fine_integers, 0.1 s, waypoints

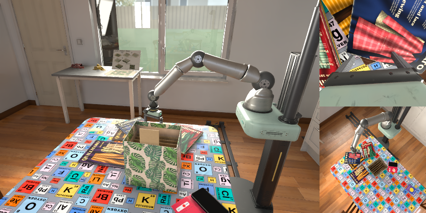R 677 -36 23, 2 0 -100, 94 -35 2, 110. Base. Camera 463 1122 691, 13 -90 -40, -99 -15 0
67680,-3559,2283,25711,17816,210,11000,0,0,0

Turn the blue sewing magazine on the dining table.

65941,-2506,2030,28290,14013,-100,10977,1,10,0
